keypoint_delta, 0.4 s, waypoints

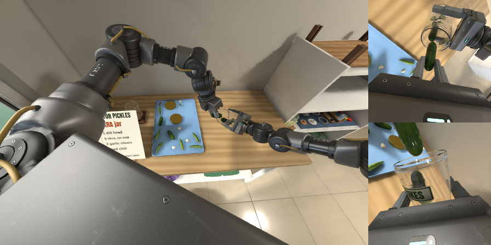R 253 562 453, -48 42 77, 36 -71 61, 83. L 155 482 409, 39 92 -4, 55 -27 -79, 24. Base. Head 26 53. Camera 723, 0 80 59, 100 0 0

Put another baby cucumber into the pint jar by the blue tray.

R501500500504490508494508491 L536525519497501503504498494 B500500500
